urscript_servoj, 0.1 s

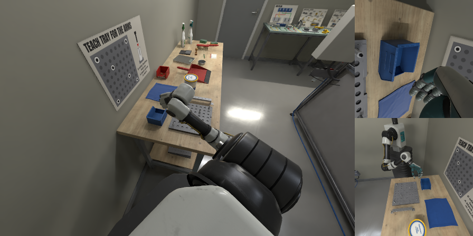R joints 2 34 131 20 -84 -59, 446 -377 1075, 48 -66 -58, 56 74 -38, 39, tips 15 20 124, 21 73 125, 4 73 125, -13 74 121, -28 76 109. Torso joints 444. Base. Head -43 50. Camera 47 -57 1542, 47 -43 -77, -68 -74 0
servoj([0.0364, 0.6001, 2.2923, 0.3463, -1.4709, -1.0326])
rq_move(152)
set_thumb([0.015, 0.020, 0.124])
set_index([0.021, 0.073, 0.125])
set_middle([0.004, 0.073, 0.125])
set_ring([-0.013, 0.074, 0.121])
set_little([-0.028, 0.076, 0.109])
set_torso([0.444])
set_base([0.000, 0.000, 0.0000])
set_head([-0.7440, 0.8748])

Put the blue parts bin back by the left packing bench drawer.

servoj([0.0422, 0.5985, 2.2949, 0.3451, -1.4878, -1.0461])
rq_move(151)
set_index([0.021, 0.074, 0.125])
set_ring([-0.014, 0.074, 0.121])
set_base([0.000, 0.000, 0.0001])
